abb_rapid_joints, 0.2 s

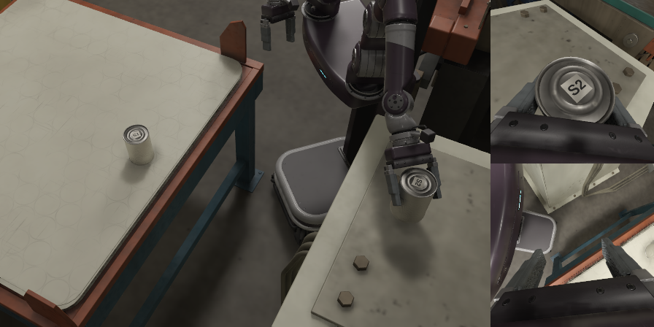R joints -23 -11 8 135 33 39 63, 277 -12 1089, 6 40 -92, 90 38 23, 94. L joints 70 6 9 113 66 -13 122, 192 686 1179, 9 84 -53, 99 -11 0, 87. Torso joints 711. Camera 762 1215 2244, -17 -57 -81, -95 30 -1
T_ROB_R: MoveAbsJ [-22.8,-10.6,7.8,135.4,33.0,39.1,63.2], vmax, fine, tool0;
T_ROB_R: g_MoveTo 94.0;
T_ROB_L: MoveAbsJ [70.1,6.2,8.6,112.9,65.9,-12.6,122.1], vmax, fine, tool0;
T_ROB_L: g_MoveTo 87.4;
Set_torso [711.4];

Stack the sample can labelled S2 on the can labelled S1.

T_ROB_R: MoveAbsJ [-22.6,-10.7,7.8,135.5,33.1,39.1,62.9], vmax, fine, tool0;
T_ROB_L: MoveAbsJ [67.1,4.4,8.8,114.8,66.3,-13.0,122.0], vmax, fine, tool0;
T_ROB_L: g_MoveTo 77.4;
